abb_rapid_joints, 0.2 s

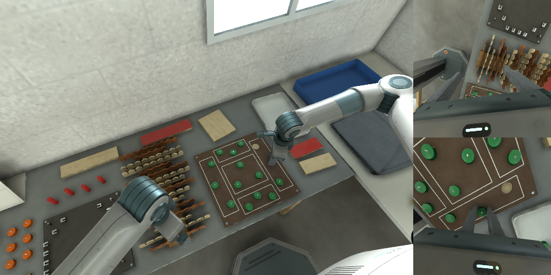R joints 87 32 -101 114 -98 80 31, 523 -116 23, 0 0 -100, 79 -61 0, 28. L joints 113 73 -96 134 105 -96 -3, 404 361 217, 0 0 -100, 90 43 0, 128. Torso joints 719. Base. Camera 245 292 880, 50 -19 -85, -41 -91 -3
T_ROB_R: MoveAbsJ [86.9,32.2,-100.8,114.3,-97.6,79.9,30.8], vmax, fine, tool0;
T_ROB_R: g_MoveTo 28.5;
T_ROB_L: MoveAbsJ [112.9,72.9,-96.4,134.5,105.5,-96.3,-2.7], vmax, fine, tool0;
T_ROB_L: g_MoveTo 128.0;
Set_torso [719.1];
Set_base [0.0,0.0,0.0];

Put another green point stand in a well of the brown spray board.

T_ROB_R: MoveAbsJ [86.9,32.1,-100.9,114.1,-97.6,79.9,30.7], vmax, fine, tool0;
T_ROB_R: g_MoveTo 42.5;
